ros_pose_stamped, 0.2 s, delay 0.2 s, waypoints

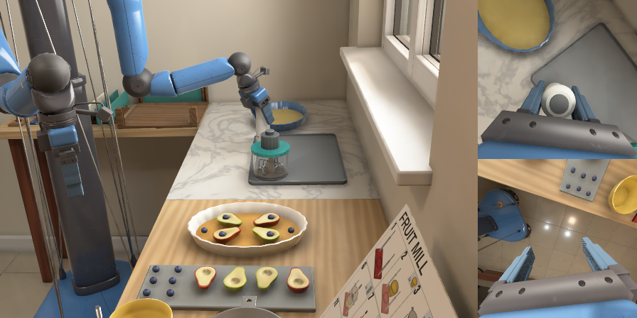R 610 -99 233, 2 1 -100, 100 -9 2, 94. L 167 606 103, -8 42 -90, 99 17 -1, 50. Base. Camera 1608 -216 671, -82 41 -40, 46 88 -5
right_pose: {position: {x: 0.6097, y: -0.0993, z: 0.2331}, orientation: {x: 0.739, y: 0.674, z: 0.011, w: 0.000}}
right_gripper: {position: 0.0940}
left_pose: {position: {x: 0.1673, y: 0.6059, z: 0.1033}, orientation: {x: -0.631, y: -0.745, z: -0.139, w: 0.169}}
left_gripper: {position: 0.0500}
base: {forward: 0.0000, left: 0.0000, turn_left: 0.000}

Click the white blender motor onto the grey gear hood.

right_pose: {position: {x: 0.6096, y: -0.0995, z: 0.2331}, orientation: {x: 0.739, y: 0.674, z: 0.011, w: 0.000}}
left_pose: {position: {x: 0.1678, y: 0.6062, z: 0.1050}, orientation: {x: -0.632, y: -0.744, z: -0.139, w: 0.166}}
left_gripper: {position: 0.0393}
base: {forward: 0.0000, left: -0.0001, turn_left: 0.000}
